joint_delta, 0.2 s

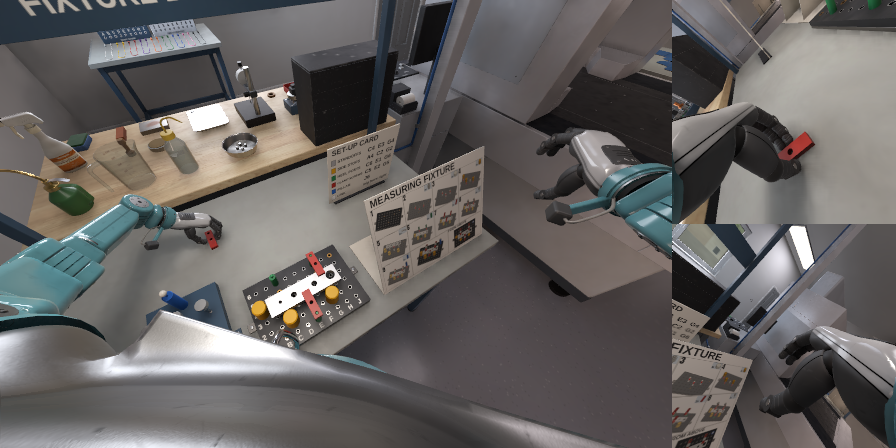R joints 42 63 -39 134 17 -69 62, 502 -269 384, 56 0 -83, 83 0 56, 65, tips 15 6 125, 24 87 125, 7 87 126. L joints 22 51 -22 40 104 -59 -90, 398 531 15, 0 0 -100, -76 65 0, 26, tips 15 -26 124, 23 -67 125, 6 -67 125. Torso joints 472. Base. Head 14 53. Camera 97 18 660, 58 15 -80, 25 -97 0

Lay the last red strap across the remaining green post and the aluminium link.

R500500500500500500500501t500500500i500500500m500500500 L501500500499500500499492t500496500i500505500m500505500 B500500500
